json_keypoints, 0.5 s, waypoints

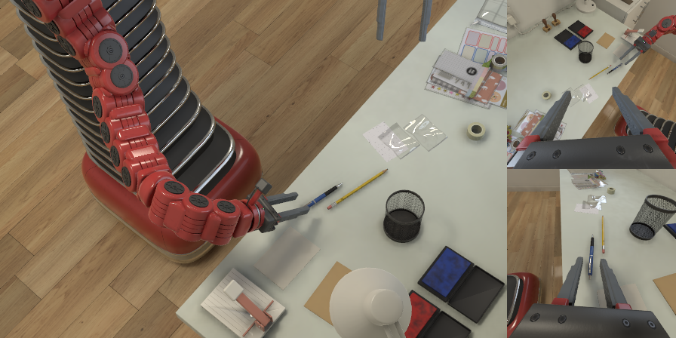R 652 -97 48, 21 78 -59, 96 -26 0, 33. L 663 252 297, 32 -56 -77, -74 -66 17, 80. Camera 1178 -673 1530, -38 34 -86, 76 64 -9
{"right": {"points": [626.7, -190.9, 118.2, 626.6, -90.3, 47.6, 677.3, -104.2, 47.4]}, "left": {"points": [624.6, 318.9, 388.5, 626.6, 219.4, 304.8, 700.1, 285.1, 288.2]}}

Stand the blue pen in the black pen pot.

{"right": {"points": [630.6, -180.4, 84.4, 630.6, -80.0, 13.5, 681.4, -93.6, 13.7]}, "left": {"points": [624.4, 318.4, 388.5, 626.5, 219.0, 304.8, 700.0, 284.7, 288.3]}}
